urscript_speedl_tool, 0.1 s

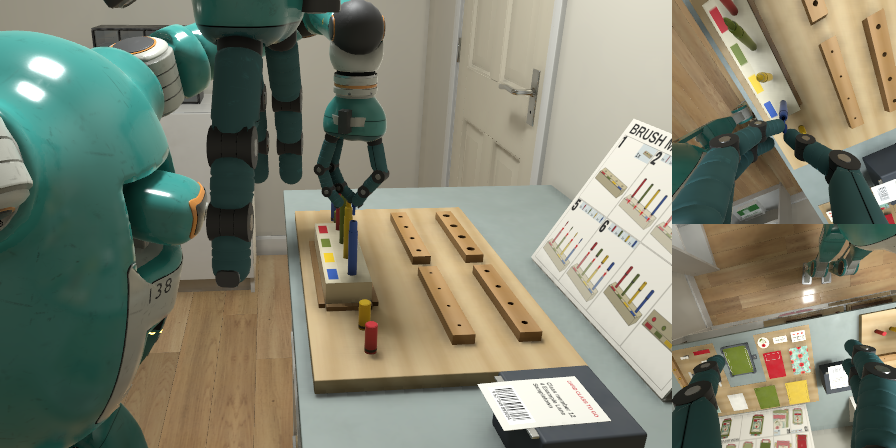R -44 120 336, 0 100 0, 4 0 100, 126, tips 0 -75 146, 12 74 147, -12 74 147. L 29 302 858, 0 100 0, 91 0 -42, 4, tips 0 8 144, 12 -7 145, -12 -18 147. Base. Camera 493, 1 37 93, 100 -1 0

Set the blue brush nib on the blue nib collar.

speedl(in_tool([0.000, 0.000, 0.000, 0.00, 0.00, 0.00]), a=5) # right
rq_move(0) # right
set_thumb([0.000, 0.000, 0.000]) # right
set_index([0.000, 0.000, 0.000]) # right
set_middle([0.000, 0.000, 0.000]) # right
speedl(in_tool([-0.002, 0.000, 0.026, 0.00, 0.00, 0.00]), a=5) # left
rq_move(254) # left
set_thumb([0.000, 0.000, 0.000]) # left
set_index([0.000, 0.000, 0.000]) # left
set_middle([0.000, 0.000, 0.000]) # left
set_base([0.000, 0.000, 0.00])
